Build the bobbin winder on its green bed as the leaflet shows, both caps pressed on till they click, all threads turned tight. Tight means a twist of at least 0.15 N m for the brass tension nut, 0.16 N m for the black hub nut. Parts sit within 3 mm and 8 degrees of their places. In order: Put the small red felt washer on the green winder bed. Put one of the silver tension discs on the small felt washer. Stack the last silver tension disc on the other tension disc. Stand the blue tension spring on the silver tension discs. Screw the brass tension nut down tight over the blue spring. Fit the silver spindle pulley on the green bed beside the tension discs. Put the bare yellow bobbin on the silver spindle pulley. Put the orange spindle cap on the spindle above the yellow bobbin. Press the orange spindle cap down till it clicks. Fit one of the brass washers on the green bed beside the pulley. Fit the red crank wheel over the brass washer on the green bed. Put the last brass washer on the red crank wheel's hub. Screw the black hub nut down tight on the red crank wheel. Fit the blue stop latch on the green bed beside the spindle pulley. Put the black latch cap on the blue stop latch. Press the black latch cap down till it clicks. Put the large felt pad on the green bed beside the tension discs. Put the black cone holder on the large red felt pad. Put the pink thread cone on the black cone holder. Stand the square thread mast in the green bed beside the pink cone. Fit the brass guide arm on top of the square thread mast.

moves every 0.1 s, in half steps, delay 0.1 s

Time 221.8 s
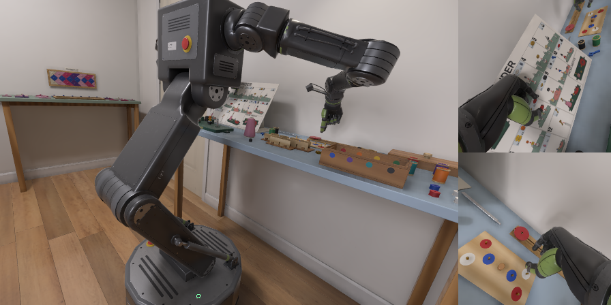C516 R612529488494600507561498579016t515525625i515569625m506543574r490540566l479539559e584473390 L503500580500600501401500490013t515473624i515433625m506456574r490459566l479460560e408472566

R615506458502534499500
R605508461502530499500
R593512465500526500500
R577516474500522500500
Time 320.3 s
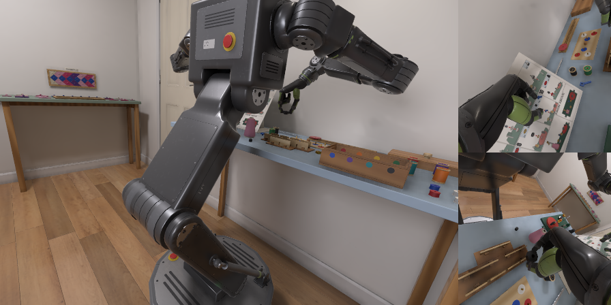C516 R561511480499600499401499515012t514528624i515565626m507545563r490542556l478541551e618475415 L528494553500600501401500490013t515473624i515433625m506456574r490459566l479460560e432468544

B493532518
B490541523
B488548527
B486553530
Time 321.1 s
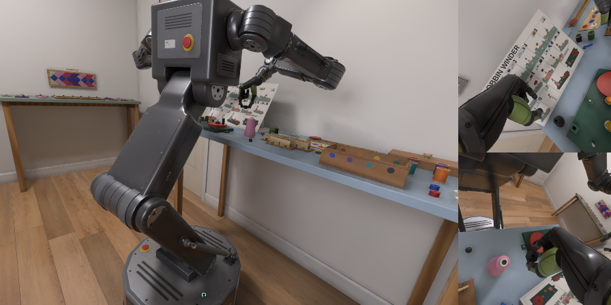C516 R519511506499600499400499500012t514528624i515565626m507545563r490542556l478541551e586475450 L476495574500600501403500475013t515473624i515433625m506456574r490459566l479460560e382468551

B488546527
B490539522
B493529516
B496518511
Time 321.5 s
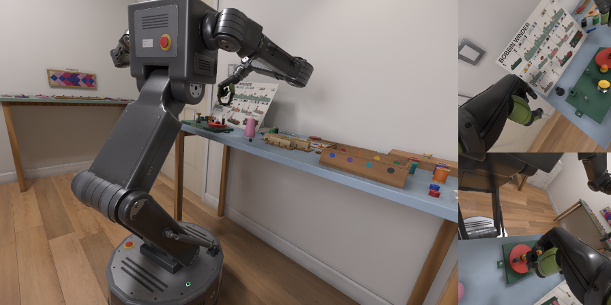C516 R491511519500600499400500491012t514528624i515565626m507545563r490542556l478541551e565475467 L443495582501600500406501467013t515473624i515433625m506456574r490459566l479460560e354468551

B498508505
hold
hold
hold
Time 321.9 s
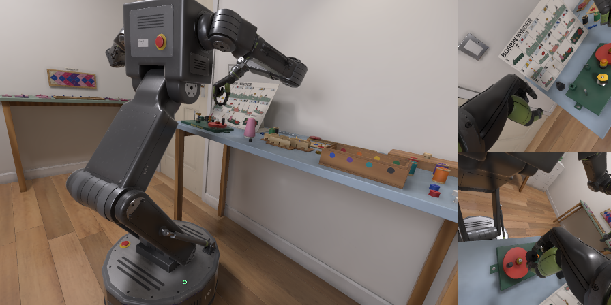C516 R489511520499600499401499490012t514528624i515565626m507545563r490542556l478541551e560475470 L439494583500600501406500466013t515473624i515433625m506456574r490459566l479460560e348468551

hold
hold
hold
hold
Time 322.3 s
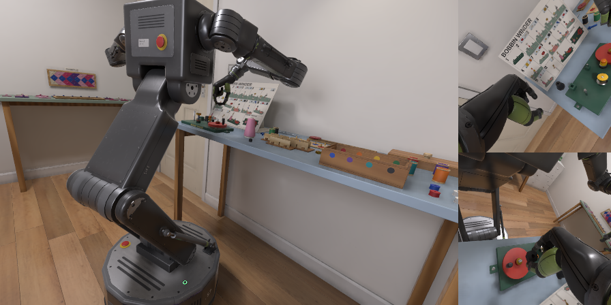C516 R488511520500600499401499490012t514528624i515565626m507545563r490542556l478541551e560475471 L438495583500600500406500466013t515473624i515433625m506456574r490459566l479460560e348468551

hold
R499486498
R496480501
R494508505
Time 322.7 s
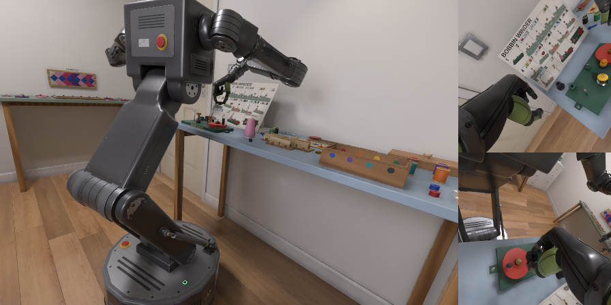C516 R488509521499600499401499490012t514528624i515565626m507545563r490542556l478541551e560475471 L439495583500600501406500466013t515473624i515433625m506456574r490459566l479460560e348468551

R495546506
R498562504
R500560500501498502500 L500498497
R500548497
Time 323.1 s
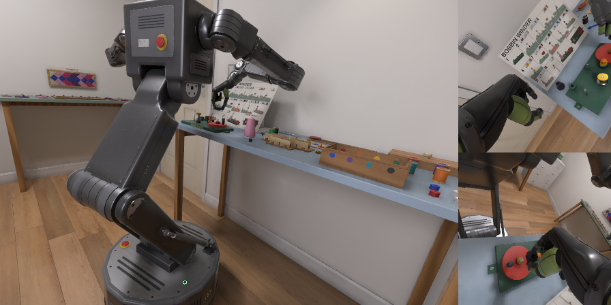C516 R487519522499600499401499490012t514528624i515565626m507545563r490542556l478541551e558479472 L438495583500600501406500466013t515473624i515433625m506456574r490459566l479460560e348468551

R500534497
R500518497
R500508497
Rt502513496i502487496r500501500
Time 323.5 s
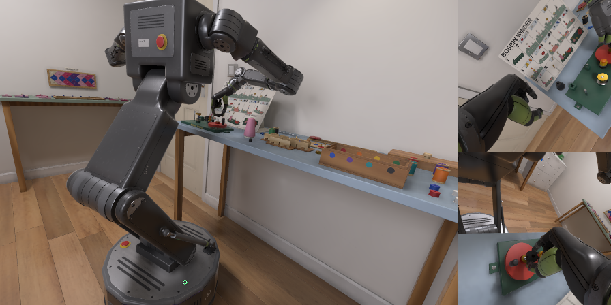C516 R486526522499600499401499489012t514528624i515565626m507545563r490542556l478541551e557483470 L438495583500600501406500466013t515473624i515433625m506456574r490459566l479460560e347468551

hold
hold
R500500497497500500500
R500504497494500499500
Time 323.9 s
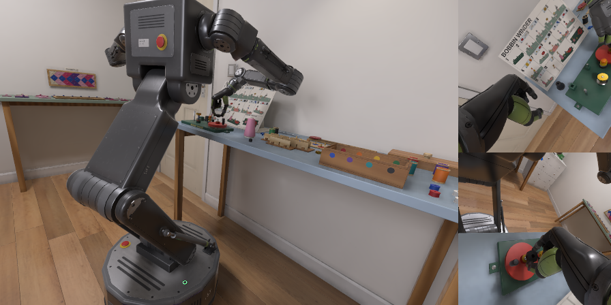C516 R486526522499600499401499489012t515528624i515565625m507545563r490543556l478541551e557483470 L438495583500600501406500466013t515473624i515433625m506456574r490459566l479460560e347468551

R500506497494500499500
R500506497
R500504497
R500504497
